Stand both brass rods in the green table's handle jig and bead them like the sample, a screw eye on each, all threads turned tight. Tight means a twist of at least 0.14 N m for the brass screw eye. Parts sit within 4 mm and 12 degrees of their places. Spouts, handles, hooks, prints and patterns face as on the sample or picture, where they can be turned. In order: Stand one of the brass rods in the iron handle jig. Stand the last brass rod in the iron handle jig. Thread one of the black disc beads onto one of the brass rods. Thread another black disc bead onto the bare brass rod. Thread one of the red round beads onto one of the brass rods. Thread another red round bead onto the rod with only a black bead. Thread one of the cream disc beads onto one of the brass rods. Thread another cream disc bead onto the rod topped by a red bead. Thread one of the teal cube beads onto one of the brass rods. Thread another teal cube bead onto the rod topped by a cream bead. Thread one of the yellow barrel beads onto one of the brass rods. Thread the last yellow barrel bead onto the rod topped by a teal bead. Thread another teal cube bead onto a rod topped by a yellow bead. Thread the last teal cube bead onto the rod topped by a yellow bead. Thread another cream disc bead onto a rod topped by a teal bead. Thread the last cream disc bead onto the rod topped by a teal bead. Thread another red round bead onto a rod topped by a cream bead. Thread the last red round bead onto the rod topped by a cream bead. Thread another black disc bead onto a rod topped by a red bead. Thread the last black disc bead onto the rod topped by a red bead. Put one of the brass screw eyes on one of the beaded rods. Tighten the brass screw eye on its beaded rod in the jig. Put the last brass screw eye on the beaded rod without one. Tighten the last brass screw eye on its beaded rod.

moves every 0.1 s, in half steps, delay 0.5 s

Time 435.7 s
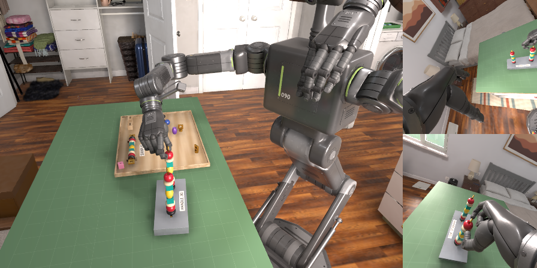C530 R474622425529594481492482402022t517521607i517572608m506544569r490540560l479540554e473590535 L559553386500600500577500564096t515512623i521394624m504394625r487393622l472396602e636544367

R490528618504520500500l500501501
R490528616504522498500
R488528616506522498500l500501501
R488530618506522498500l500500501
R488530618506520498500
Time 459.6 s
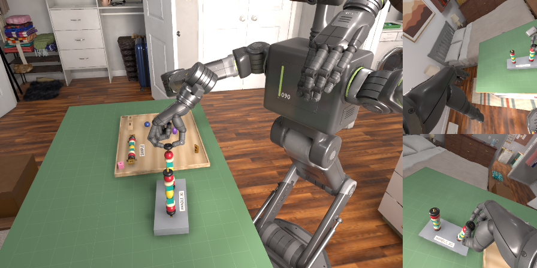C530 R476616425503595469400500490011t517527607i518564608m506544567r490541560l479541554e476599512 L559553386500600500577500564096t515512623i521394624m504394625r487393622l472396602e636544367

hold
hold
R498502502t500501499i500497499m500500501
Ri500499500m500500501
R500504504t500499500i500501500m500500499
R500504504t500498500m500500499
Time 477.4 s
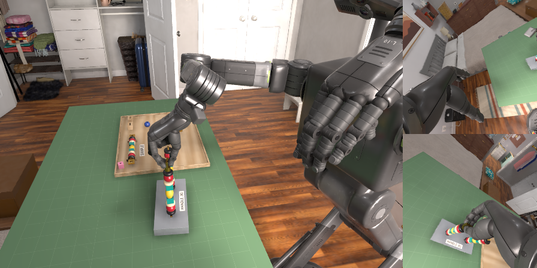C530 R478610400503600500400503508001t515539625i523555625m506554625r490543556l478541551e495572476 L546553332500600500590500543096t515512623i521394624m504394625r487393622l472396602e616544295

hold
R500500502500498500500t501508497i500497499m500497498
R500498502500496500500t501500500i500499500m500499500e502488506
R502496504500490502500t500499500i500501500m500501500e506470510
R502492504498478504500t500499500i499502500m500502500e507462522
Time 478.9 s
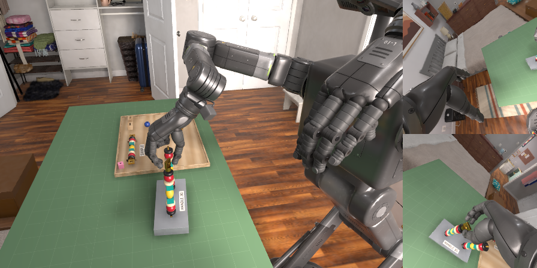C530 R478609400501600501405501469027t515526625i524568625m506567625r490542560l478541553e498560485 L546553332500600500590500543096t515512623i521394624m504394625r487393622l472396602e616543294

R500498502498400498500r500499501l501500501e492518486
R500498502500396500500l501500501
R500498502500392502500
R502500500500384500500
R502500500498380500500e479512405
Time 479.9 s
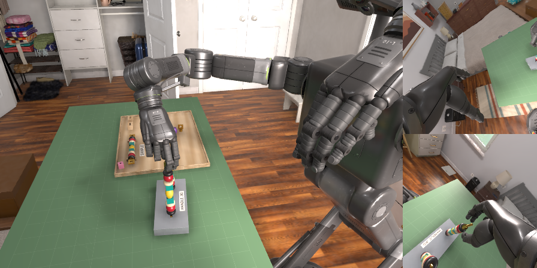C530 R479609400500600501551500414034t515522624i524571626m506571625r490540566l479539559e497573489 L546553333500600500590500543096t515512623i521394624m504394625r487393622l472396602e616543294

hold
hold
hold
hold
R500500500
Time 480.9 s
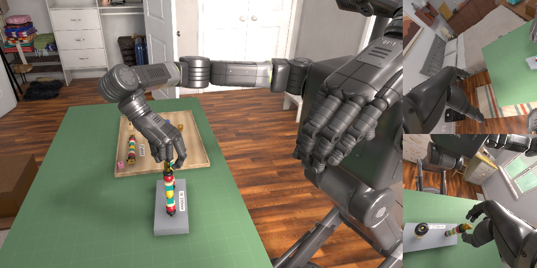C530 R479609400500600500592500461034t515522624i524571626m506571625r490540566l479539559e495574469 L545553332500600500590500543096t515512623i521394624m504394625r487393622l472396602e616544294

Ri500494500m500495500
Rt500504500i500494500m500495500
Rt500504500i500494500m500495500
Rt500504500i500494500m500495500
Rt500504500i500494500m500495500
Rt500504500i500494500m500495500
Rt500504500i500494500m500495500
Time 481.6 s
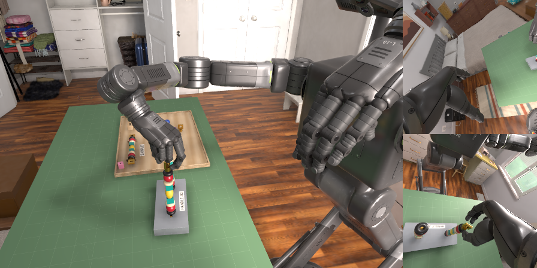C530 R479609400500600500592500461025t515526624i524566626m506567625r490540566l479539559e495574469 L545553332500600500590500543096t515512623i521394624m504394625r487393622l472396602e616544294

Rt499504500i500493500m500495500
Rt499504500m500495500
Ri500497499m500495500
Rt501508498i499494498m500497498
Rt502517494i497491496m500495496r500500497l500500498
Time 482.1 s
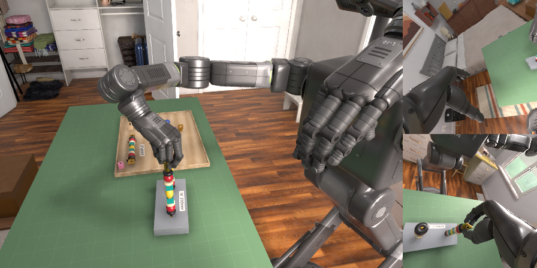C530 R479609400500600500592500461011t516532624i524557626m506559625r490540566l479539559e495574469 L545553332500600500590500543096t515512623i521394624m504394625r487393622l472396602e616544294

Rt503523490i496488494m499492494
R502498502500510500500t503522491r500500497l501500497
R504498504500526500500t503522491i497486494m499490495r500500497e501498530
R504496504500558500500i497486495r500500497l501501498
R502498504500586500500i496487495r500500497l500500498e507496588
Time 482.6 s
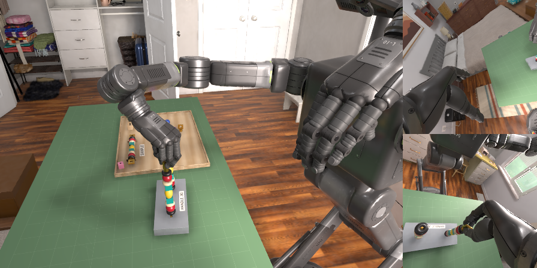C530 R479609400500600500592500461002t515534625i524552626m506552626r490540566l479539559e495574469 L546553332500600500590500543096t515512623i521394624m504394625r487393622l472396602e616544294

R500498504500610500500
R500498504500618500500t504522491r500501497l500500498
R500498502498618500500e523476591
R500498500498612502500
R500498500498606502500t505522491r499501499l500501499e522452551
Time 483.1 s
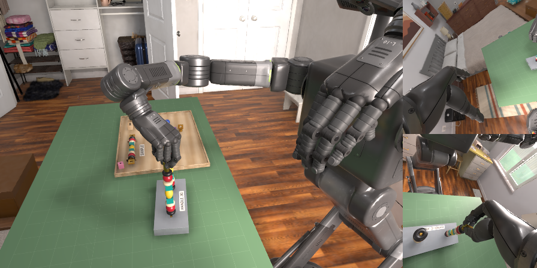C530 R479609400500600500584500446000t514536624i525550626m505553625r490540561l479540555e495574474 L545553332500600500590500543096t515512623i521394624m504394625r487393622l472396602e616543294

R502498500500602500500
R502498500498598500500
R500498500500600500500r500501499l500501499e504456490
R500498500500600500500
R500498500500606500500
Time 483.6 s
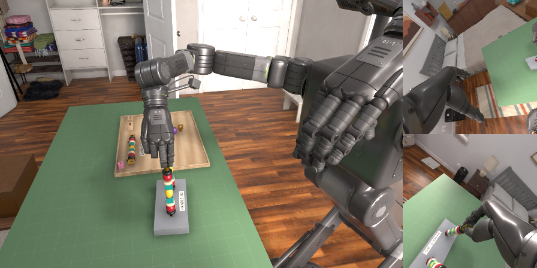C530 R478609400500600501508501400000t514536624i522551626m505553625r490541558l479540553e499570496 L546553333500600500590500543096t515512623i521394624m504394625r487393622l472396602e616543294

R500498500500614500500e488460424
R498498500500620500500
R498496500500622500500
R500496502500614500500e495474394
R502496502502598500500
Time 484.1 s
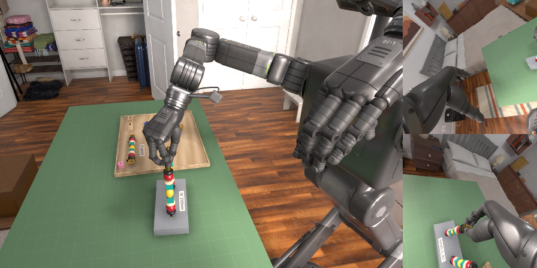C530 R479609400500600501432501426000t514536624i522551626m505553625r490542556l478542551e502560497 L546553333500600500590500543096t515512623i521394624m504394625r487393622l472396602e616543294

R502496502502568500500
R502498502
R500498504500510500500
hold
hold
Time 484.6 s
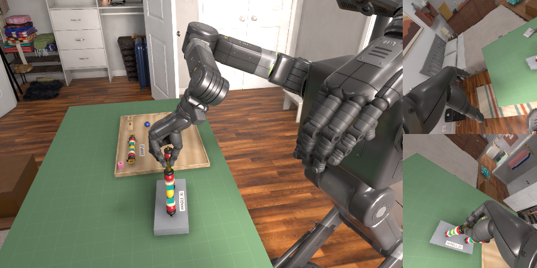C530 R478609400500600499401500513000t514536624i522551626m505553625r490542556l478542551e499552476 L546553332500600500590500543096t515512623i521394624m504394625r487393622l472396602e616543294

R502498502
Ri498488495m500491496r500501499
R502498502500498500500t502511497i499494498m500496498r500501500
R502498502500496500500t499500500i499500500m499500500r500499500
R500498502500492500500t500499500i499501500m500501500r500499500
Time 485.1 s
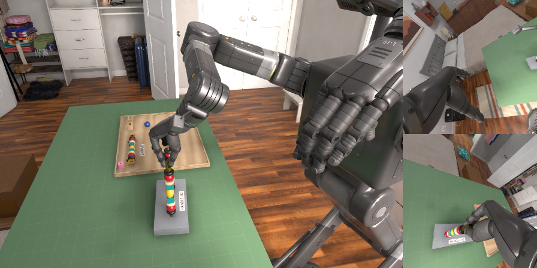C530 R478609400500600500409500542000t514536624i522551626m505553625r490542556l478542551e499551468 L546553332500600500590500543096t515512623i521394624m504394625r487393622l472396602e616543294

R500496502500486500500t500499500i500502500m500502500
R500496504500466500500t500499500i500503500m500502500
R502498504500438500500t500497500i500503500m500503500
R500498504498414498500t501492499i500515500m500509500r500499504l500499501e503508580
R502498504498400498500t501487500i500517500m501514500l501498505
R502498502498394500500t501490500i501513499m501513500r500499507l500499504
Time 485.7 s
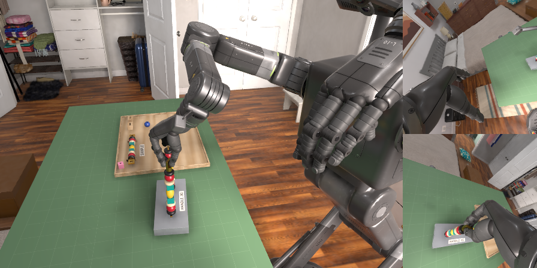C530 R478609400500600500408500539004t513534624i522552626m505554625r490542556l478542551e499551468 L546553332500600500590500543096t515512623i521394624m504394625r487393622l472396602e616543294

R502500502500390500500t501496500l501498504
R500500502500392500500r500500504l501498503e514530578
R500498502498398500500r500500502l501499503
R500498502498400500500r500500502
R500498500498402500500
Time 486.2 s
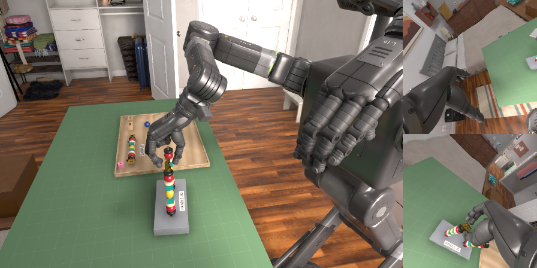C530 R479609400501600500402501480028t514524624i523568626m506566625r490540560l478540554e500553482 L546553332500600500590500543096t515512623i521394624m504394625r487393622l472396602e616543294

R500500500498404500500l500500501
R500500500498402500500e485552484
R500500502500398500500
R502500502500394500500
R502498500500392500500
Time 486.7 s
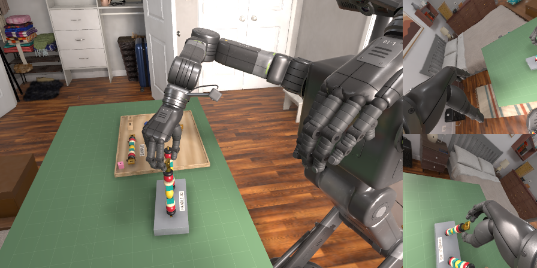C530 R479609400500600501452501412034t515522624i524571625m506571625r490540566l479539559e502560499 L546553332500600500590500543096t515512623i521394624m504394625r487393622l472396602e616543294

R502498500500390500500
R502498502500388500500e485500401
R502498502500386500500
R502498502500390500500e496482388
R502500502500424500500
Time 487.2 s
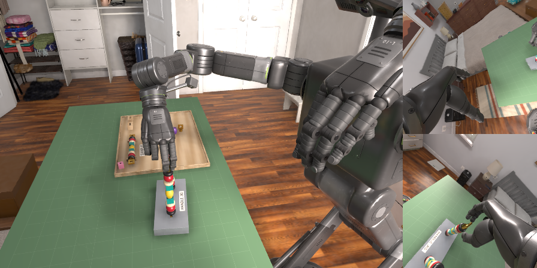C530 R479609400500600500532500405034t515522624i524571625m506571625r490540566l479539559e499571493 L546553333500600500590500543096t515512623i521394624m504394625r487393622l472396602e616544294

R502498502
hold
R502498506502500502500
hold
hold
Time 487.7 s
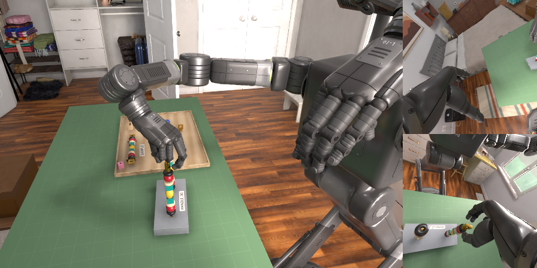C530 R479609400501600500595499468034t515522624i524571625m506571625r490540566l479539559e495572470 L545553332500600500590500543096t515512623i521394624m504394625r487393622l472396602e616543294

R498500500500502500500t500504500i500496500m500495500
R498500500500504500500
Rt500504500i500496500m500495500
Rt500503500i500496500m500495500
Rt500503500i500496500m500495500
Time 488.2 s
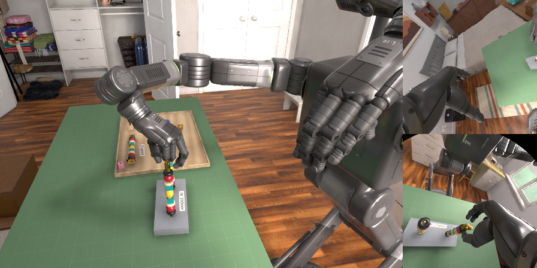C530 R479609400500600500597500475034t515522624i524571625m506571625r490540566l479539559e495571465 L546553332500600500590500543096t515512623i521394624m504394625r487393622l472396602e616544294

Rt500503500i500495500m500495500
Rt500503500i500495500m500495500
R502498502500502500500t500504500i500495500m500495500
R502500502500514500500i500495500m500495500
R502500502500530500500t500504500i500495500m500495500
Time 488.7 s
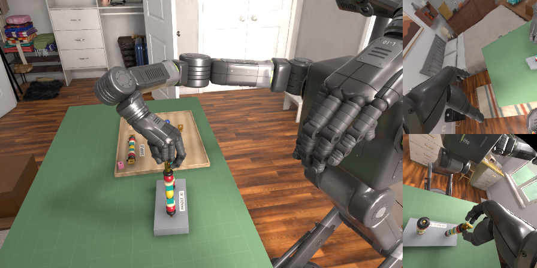C530 R478609400500600500596500473022t515527624i524565625m506564625r490540566l479539559e495571465 L545553332500600500590500543096t515512623i521394624m504394625r487393622l472396602e616544294

R500500504500562502500t500504500i500495500m500495500
R502498504500590502500t499504500i500495500m500495500e505500594
R502498504498606500500t499500500i500497500m500499500
R502498502498610500500t501508497i499497498m499496497r500500499l500501499
R500500502498610500500t502517494i498494497m499492495r500500497l500500498e521484595
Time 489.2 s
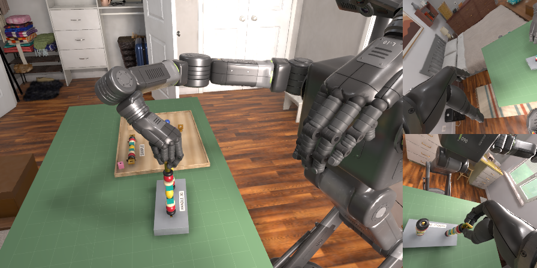C530 R479609400500600501595500468010t515532624i524558625m506556625r490540566l479539559e495571466 L545553332500600500590500543096t515512623i521394624m504394625r487393622l472396602e616544294

R500496500498610500500t503522492i498492496m499489494l501500497
R500496500498604500500t503520492r500500497l501501497
R502496500498600502500i498491496m499489494r500500497l501501497
R502496500498596502500r500500497e515458522
R502496500498594500500r500500497l500500498
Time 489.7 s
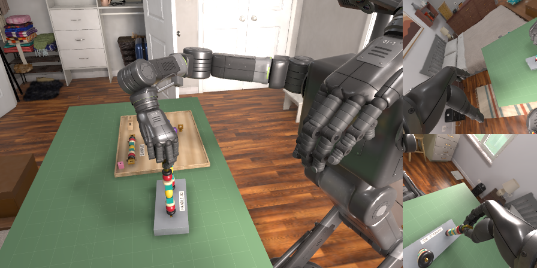C530 R478610400500600501546501411002t515535624i523552625m506553625r490540565l479539559e497572486 L546553333500600500590500543096t515512623i521394624m504394625r487393622l472396602e616543294

R500496500498596500500i498490496r500500497l500500498
R500496500500600500500
R500496500500606500500t502519493r500501498l500501498e492460446
R500496500500608500500
R498496500500610500500
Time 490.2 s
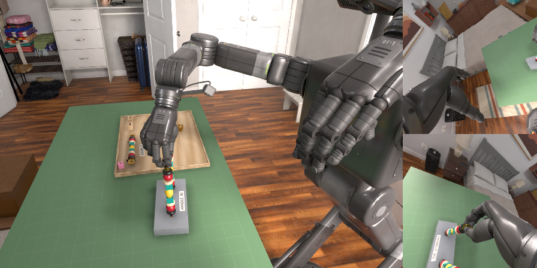C530 R478610400500600500465500406000t515537623i523552625m505553625r490540560l479540554e501564499 L546553333500600500590500543096t515512623i521394624m504394625r487393622l472396602e616543294

R498498500500610500500r499501499l500501499e491468402
R500498502500606500500
R502498502502598500500
R502498502502580498500t502520492r500502499
R502498502502546500500
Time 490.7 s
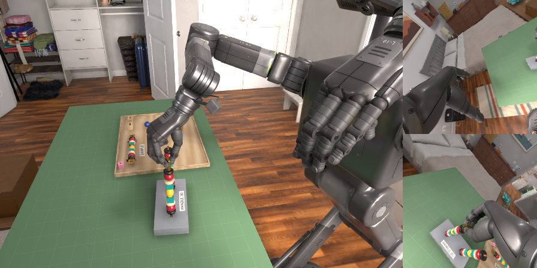C530 R478609400500600500407500463000t515536624i524551625m505553625r491541557l479541551e501555491 L546553332500600500590500543096t515512623i521394624m504394625r487393622l472396602e616543294

R502498504500518500500
R502498504
hold
hold
hold
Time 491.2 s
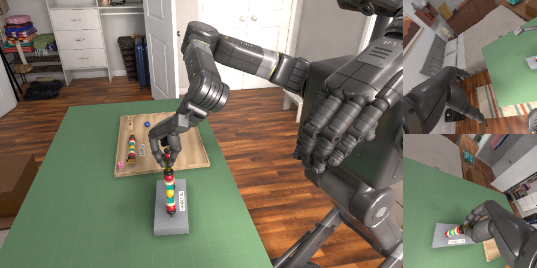C530 R478609400500600500408500539000t515537624i524551625m505553625r490542556l478542551e499551470 L546553332500600500590500543096t515512623i521394624m504394625r487393622l472396602e616543294

R500498502500498500500t501512496i498494498m500493497
R500498502500494500500t500502500i500499500m500499500
R500498504500488500500t500499500i500501500m500501500
R502496504500480500500t500499500i500501500m500502500
R502496502500456500500t500499499i500502499m500502499e501498542
R500496502500428500500t500498499i500502499m500503499
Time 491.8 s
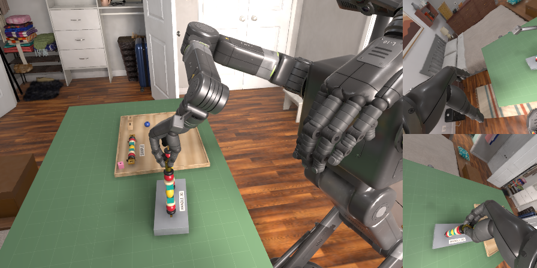C530 R478609400500600500409500542000t515537624i524551625m505553625r490543556l478542551e499551468 L546553332500600500590500543096t515512623i521394624m504394625r487393622l472396602e616543294

R500498502500402500500t500493500i501511500m500509500r500498502l500499502e505510590
R502500504500388500500t500486500i502518500m501514501r500499504l500499503
R502498504500382500500t500489501i500515501m501513501r500497505l501498506
R502498504498384500500t500495500i499507500r500499506l500499504e513536588
R500498502498392498500m501503500
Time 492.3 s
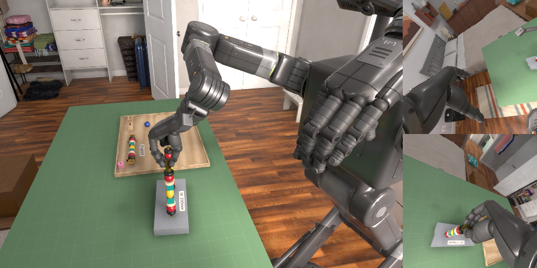C530 R478609400500600500402500522006t515534624i524554625m505555625r490543556l478542551e499551472 L546553332500600500590500543096t515512623i521394624m504394625r487393622l472396602e616543294

R500500502498400498500t500501500r500501503l500500502
R500500500498404500500r500500502
R500500500498404500500r500500502
R500498500498404500500l500500501
R502498502500400500500
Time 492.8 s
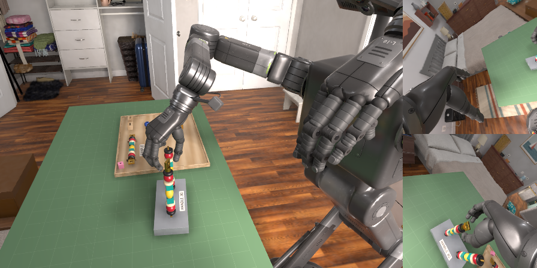C530 R478609400500600501424500435035t515521624i524571625m506571626r490540563l478540556e501557493 L546553333500600500590500543096t515512623i521394624m504394625r487393622l472396602e616543294

R502498502500394500500l501500501
R502500500500386500500
R502500500500380500500
R502500500500376500500e482510389
R502498502500376500500
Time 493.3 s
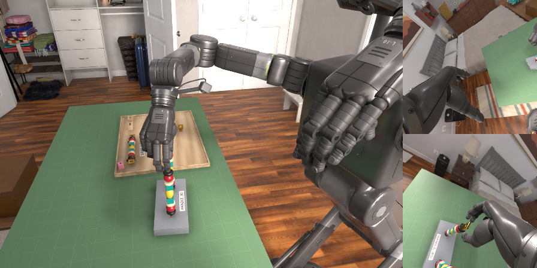C530 R478609400500600500493500400034t515522624i524571625m506571625r490541566l478540558e501565498 L546553332500600500590500543096t515512623i521394624m504394625r487393622l472396602e616543294

R502496502500398500500
R502496502500440500500
hold
hold
hold
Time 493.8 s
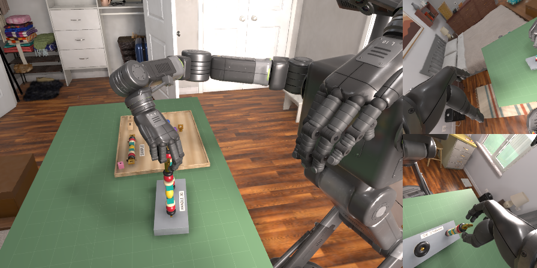C530 R478609400500600500578500437034t515522624i524571625m506571625r490541566l479540559e496572480 L545553332500600500590500543096t515512623i521394624m504394625r487393622l472396602e616543294

hold
hold
Rt500504501i500497501m500495500
Rt500504501
Rt500505500i500496500m500494500
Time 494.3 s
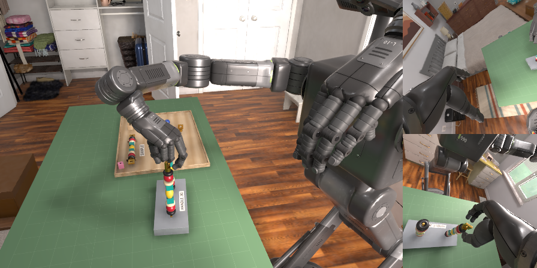C530 R479609400501600500595499469034t515522624i524571625m506571625r490541566l479540559e495572467 L546553332500600500590500543096t515512623i521394624m504394625r487393622l472396602e616543294

Rt500507500i500494500m500494500
Ri500494500m500494500
Rt500505500i500494500m500494500
Rt500506500i500494500m500494500
Rt500506500i500494500m500494500
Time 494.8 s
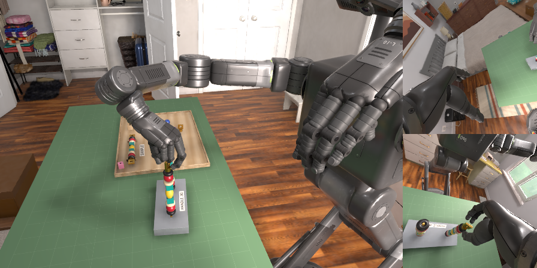C530 R478609400500600500595500469027t515525625i524569626m506567626r490541566l479540559e495572467 L545553332500600500590500543096t515512623i521394624m504394625r487393622l472396602e616543294

Rt500506500i500494500m500494500
Rt500506499i500494499m500494499
R502498502500506500500t500502499i500494499m500499499
R502500502500514500500t501510496i499496498m499496497r500500499
R502500502500536502500t502519493i498494497m499492496r500500497l500500498e499498538
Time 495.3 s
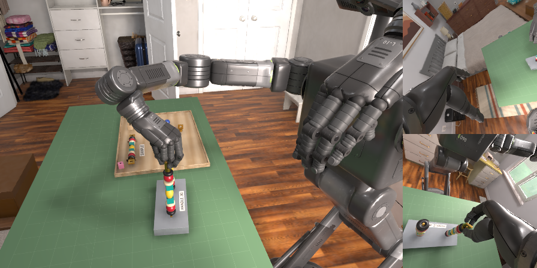C530 R479609400500600500595500469009t515534625i524559626m506557626r490541566l479540559e495572467 L545553332500600500590500543096t515512623i521394624m504394625r487393622l472396602e616543294

R502500502500570502500t503526490i497491496m499488494
R500498504500596502500t503524490r500500497l500500497e507496598
R500498504498608500500r500500497
R500498504498608500500i498490496r500500497l501501498e519488599
R502498502498610500500r500500497l501501498
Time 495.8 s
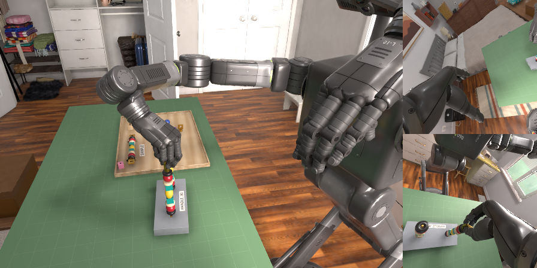C530 R479609400500600501593500463001t515537624i524554625m506554625r490541565l479540559e495572468 L545553332500600500590500543096t515512623i521394624m504394625r487393622l472396602e616543294

R502498500498606500500e524472573
R502498500498604500500t502522491r500501497l500500498
R500498500498600500500
R500498500500598500500l500500498
R500498500500596500500r499501498l500501498e506458494
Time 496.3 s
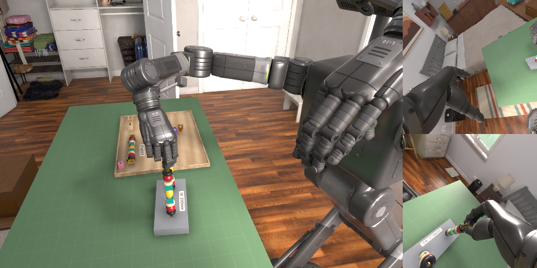C530 R478609400500600501539501408000t515539624i524554625m506554626r490540561l479540555e497571488 L545553333500600500590500543096t515512623i521394624m504394625r487393622l472396602e616543294

R500498500500596500500
R500498500500602500500
R500498500500606500500
R498498500500608502500e489464420
R498498500500610502500
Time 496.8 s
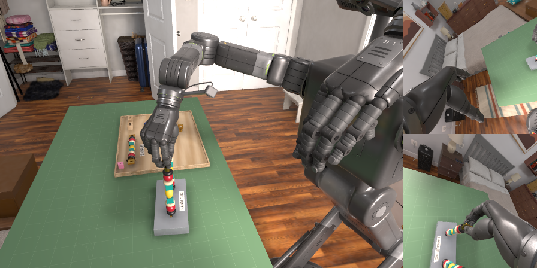C530 R478609400500600501457501410000t515539624i524554625m506554626r490541557l479541552e502564499 L546553333500600500590500543096t515512623i521394624m504394625r487393622l472396602e616543294

R500498500500610500500
R502498500500602500500e495482404
R500498502500590500500
R500498502502562500500
R502498504500530498500
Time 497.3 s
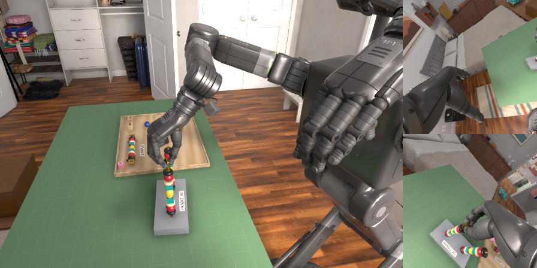C530 R478610400500600500404500472000t515539624i524554625m506554626r490542556l478542551e500555489 L546553332500600500590500543096t515512623i521394624m504394625r487393622l472396602e616543294

R502498504500508498500
hold
R500498502500500500500
hold
Rt502519493i498491497m499489495r500501500
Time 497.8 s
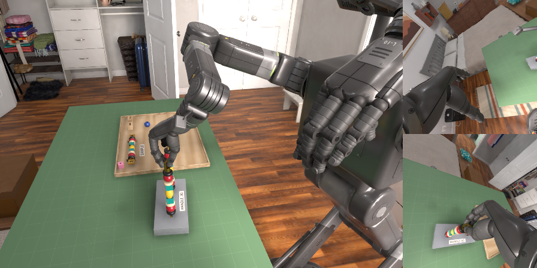C530 R478610400499600500409499540000t515539624i524554625m506554626r490542556l478542551e499552469 L546553332500600500590500543096t515512623i521394624m504394625r487393622l472396602e616543294

R502498502500498500500t501508498i499496499m500495498
R502498504500496500500t500499500i500501500m500501500r500499500
R500498504500490500500r500499500
R500498504500484500500t500499500i500502500m500502500
R500498502500460500500t500499500i500502500m500502500e501498536
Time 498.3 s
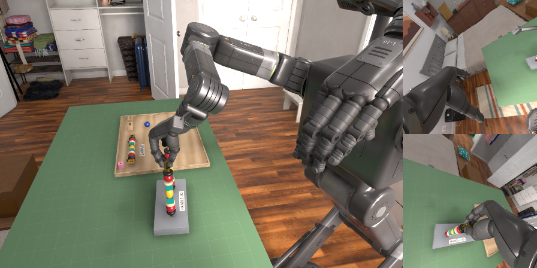C530 R478610400500600500409500542000t515539624i524554625m506554626r490542556l478542551e499552468 L546553332500600500590500543096t515512623i521394624m504394625r487393622l472396602e616543294

R502498502500434500500t500496500i500505500m500505500
R500498504500408500500t500490499i500511499m500510499r500498503l501498503e505506588
R502498504498390500500t500487499i500514499m500514499r500499506l501498505
R502498504498382500500i500510500l500499504
R502498502498380500500t500495500r500500503l500499502
